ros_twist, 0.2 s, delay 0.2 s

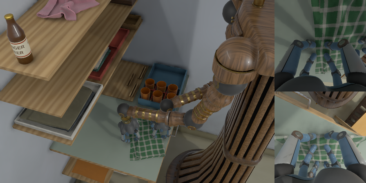R 381 5 22, 12 4 -99, 41 91 9, 46, tips 0 -33 179, 33 0 179, 0 33 179, -33 0 178. L 546 74 21, -12 -5 -99, -40 -91 10, 46, tips 0 33 179, 33 -1 179, 0 -33 179, -32 0 179. Base. Camera 206 1070 1594, 19 -65 -74, -96 -27 -2

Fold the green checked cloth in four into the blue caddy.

right_twist: {linear: {x: 0.004, y: 0.000, z: 0.001}, angular: {x: 0.00, y: 0.00, z: 0.00}}
right_gripper: {position: 0.037}
right_thumb: {thumb_x: 0.000, thumb_y: 0.021, thumb_z: -0.001}
right_index: {index_x: -0.021, index_y: 0.000, index_z: -0.001}
right_middle: {middle_x: 0.000, middle_y: -0.020, middle_z: 0.000}
right_ring: {ring_x: 0.020, ring_y: 0.000, ring_z: 0.000}
left_twist: {linear: {x: -0.006, y: -0.002, z: 0.000}, angular: {x: 0.00, y: 0.00, z: 0.00}}
left_gripper: {position: 0.036}
left_thumb: {thumb_x: 0.000, thumb_y: -0.021, thumb_z: 0.000}
left_index: {index_x: -0.018, index_y: -0.003, index_z: 0.000}
left_middle: {middle_x: -0.002, middle_y: 0.023, middle_z: -0.001}
left_ring: {ring_x: 0.021, ring_y: 0.000, ring_z: 0.000}
cmd_vel: {linear: {x: 0.000, y: 0.000}, angular: {z: 0.00}}
